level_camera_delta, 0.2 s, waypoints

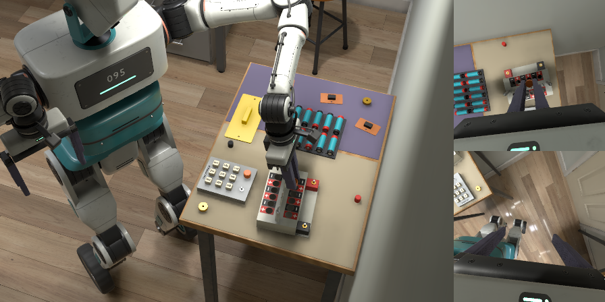R -408 1091 761, 0 100 0, -80 0 -59, 128. L 145 1241 838, 21 97 -8, -34 0 -94, 19. Base. Camera 1384, -1 80 60, 100 2 0

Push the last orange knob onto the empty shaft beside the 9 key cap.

R500500500500500500500 L450504520501500502481 B500500500
